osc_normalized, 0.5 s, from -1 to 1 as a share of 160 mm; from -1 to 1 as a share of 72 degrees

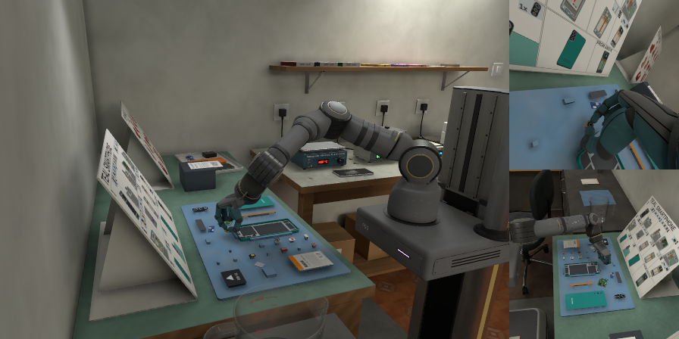R 582 -62 28, 1 -2 -100, 47 -88 2, 2, tips 15 27 91, 16 47 92, 5 37 54. Base. Camera 804 749 452, -32 -90 -30, -94 33 1

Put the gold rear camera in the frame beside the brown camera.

[-0.164, 0.045, -0.027, 0.008, 0.005, 0.434, 1.00, 0.000, 0.000, 0.000, 0.000, 0.000, 0.000, 0.000, 0.000, 0.000, 0.000, 0.000, 0.000]
